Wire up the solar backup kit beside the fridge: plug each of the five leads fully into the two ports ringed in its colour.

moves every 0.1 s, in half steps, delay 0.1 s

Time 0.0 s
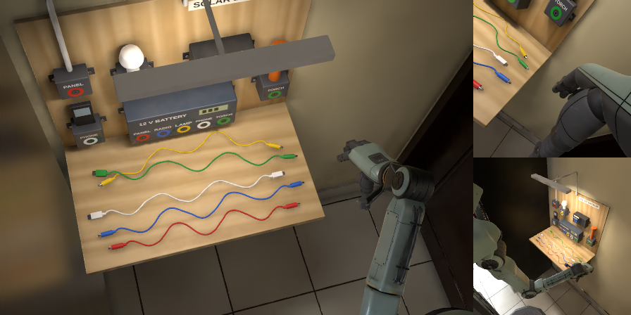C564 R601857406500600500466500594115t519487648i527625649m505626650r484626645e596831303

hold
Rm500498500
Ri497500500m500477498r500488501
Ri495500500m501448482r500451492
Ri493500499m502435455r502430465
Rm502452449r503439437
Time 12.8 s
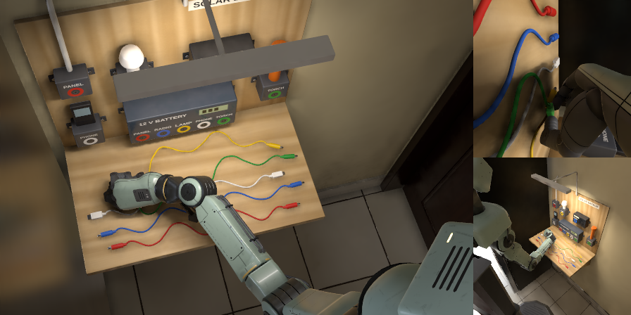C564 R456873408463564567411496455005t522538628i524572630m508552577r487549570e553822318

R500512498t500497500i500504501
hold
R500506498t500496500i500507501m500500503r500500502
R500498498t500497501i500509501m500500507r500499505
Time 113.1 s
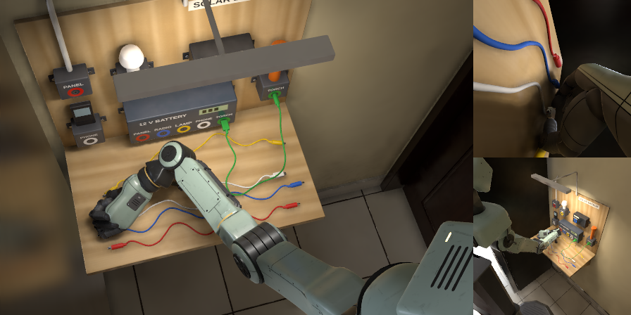C564 R443876387426564518473495404011t522535628i524577631m508553590r486548580e536805342

Ri500495500
Rt500502500i501495500
Rt500503500i501495500
Rt500504500i500495500
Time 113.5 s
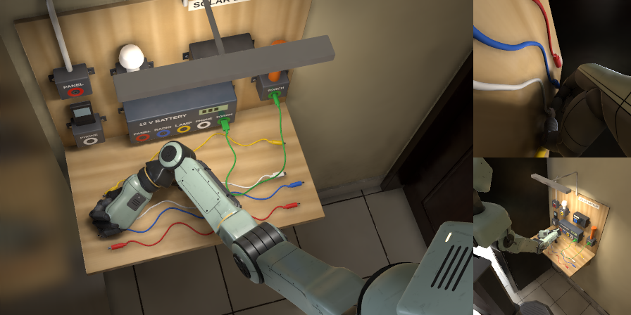C564 R443875387426564518473495404006t522537629i524572631m508553590r486548580e536805342

Rt500501499i500498498
Rt501505497i501495496m500500497r500501497
Rt501507496i502492495m500499496r500500496
Rt501504499i501496498
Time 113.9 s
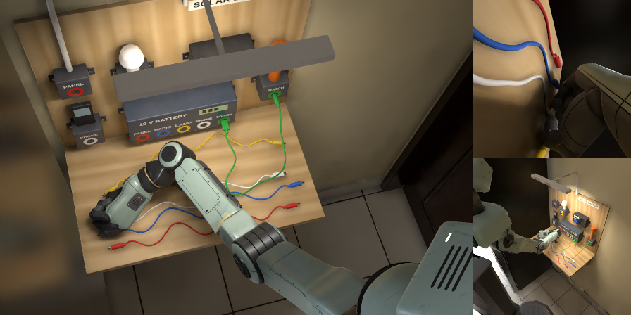C564 R443876387426564518473495404004t523538627i524570630m508553587r486549577e536805342

R500494500t500503500i501495499m500500496r500500497
R500488500m500500496r500500497
R500480500m500500496r500500497
R500474500m500500496r500501497
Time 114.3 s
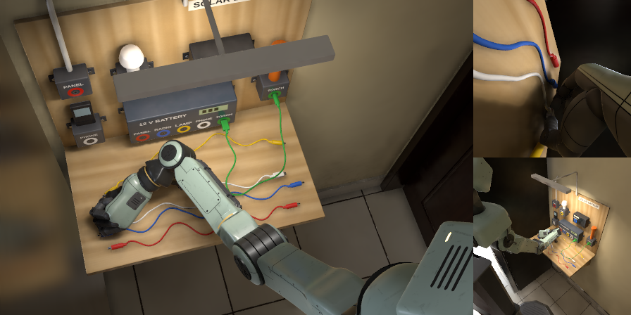C564 R443874387426564518473495404004t523538628i525570631m508552583r486549574e537806342

R500468500i500496497m500500496r500501497
R500466500
R500478500m500500497r500501497
hold
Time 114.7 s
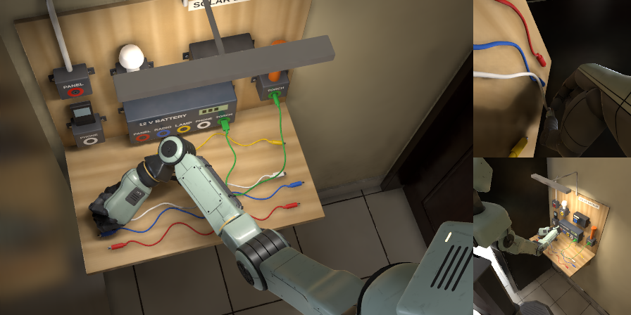C564 R443867388426564518473496404004t523538628i524570631m508552579r486549571e538808340

Rm500501498r500501498
Rm500502498r500501498
R502496502t500504498i501495497
R517482509498508500500t500507497i501493496m500501500
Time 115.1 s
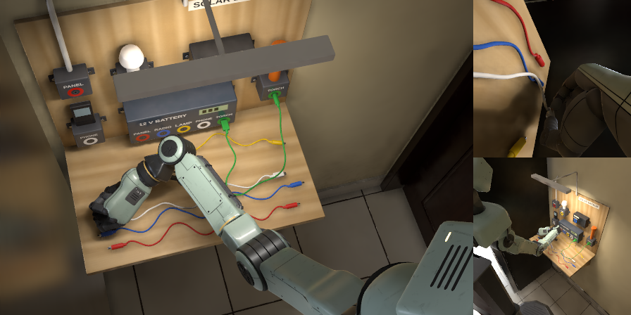C564 R443867387426564518473495404005t523538628i524570631m508554576r486551568e538808340

R535470518498518500500i501492496
R560476528500528498500t500509497i502490495
R583486536500536498500t501510496i502488494
R591488538500540498500t501512495i503487493r500501500
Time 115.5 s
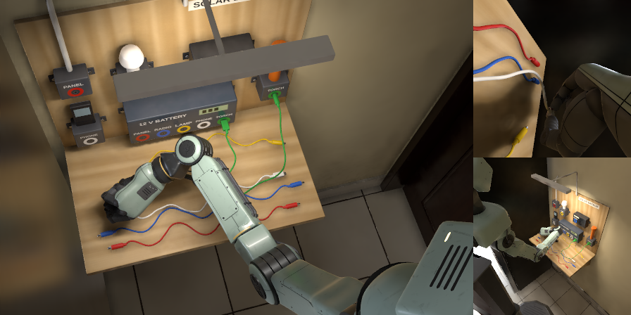C564 R453862393430566529458495410004t522539628i524570631m508554576r486551567e546814334

R591486538500540498500t501514494i503485492
R589486540500540498500t501516493i503484490
R589486540500540498500t502517492i503482489
R589484540500540498500
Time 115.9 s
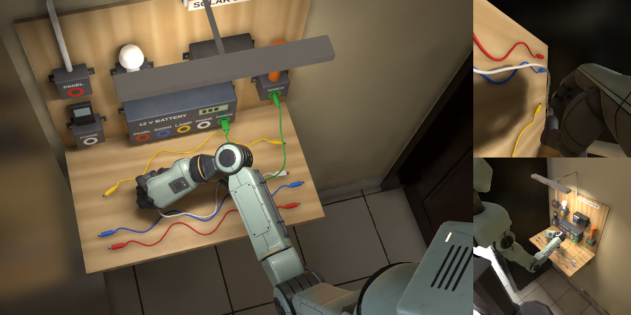C564 R474859402443567548432495427003t522539628i528569631m508554576r486552567e558822322

R589484540500542498500t503518492i500482489
R591486536502542498500
R592486532502542500500
R586486532502542500500
